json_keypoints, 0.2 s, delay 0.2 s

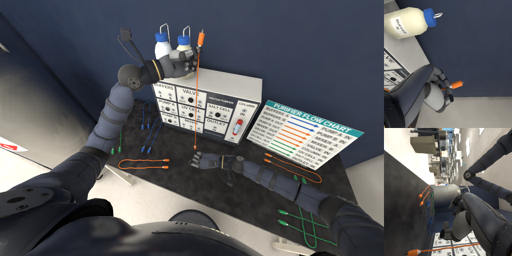R 420 55 136, 51 68 -52, -58 72 38, 21, tips 16 22 107, 17 72 107, 6 44 74, -10 40 66, -22 39 60. L 538 62 612, 5 -93 37, -93 9 34, 0, tips 18 -37 106, 19 -53 108, 6 -45 65, -10 -43 57, -22 -41 52. Base. Head 11 52. Camera 124 14 763, 61 12 -78, 19 -98 0
{"right": {"points": [358.8, -26.8, 198.0, 432.1, 40.7, 128.1, 408.4, 70.1, 143.5], "thumb": [16.4, 22.0, 106.8], "index": [16.9, 71.7, 107.1], "middle": [6.2, 43.7, 74.2], "ring": [-9.8, 40.1, 66.2], "little": [-21.6, 39.1, 59.9]}, "left": {"points": [532.4, 173.7, 568.0, 528.6, 63.3, 615.9, 547.3, 61.4, 609.0], "thumb": [17.6, -37.3, 106.4], "index": [19.3, -52.8, 108.4], "middle": [6.5, -44.9, 65.0], "ring": [-9.8, -42.8, 57.5], "little": [-21.5, -41.1, 52.1]}, "base": [0.0, 0.0, 0.000], "head": [0.191, 0.900]}

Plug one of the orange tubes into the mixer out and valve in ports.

{"right": {"points": [358.8, -26.8, 198.1, 432.0, 40.8, 128.2, 408.4, 70.1, 143.6], "thumb": [16.4, 22.1, 106.5], "index": [16.9, 71.8, 107.1], "middle": [6.2, 43.7, 73.5], "ring": [-9.9, 39.6, 65.8], "little": [-21.2, 39.3, 59.1]}, "left": {"points": [532.4, 173.7, 568.1, 528.6, 63.2, 616.0, 547.3, 61.4, 609.1], "thumb": [17.8, -42.0, 103.8], "index": [20.0, -48.1, 105.5], "middle": [6.5, -44.9, 64.6], "ring": [-9.9, -42.9, 57.5], "little": [-21.2, -41.6, 51.3]}}
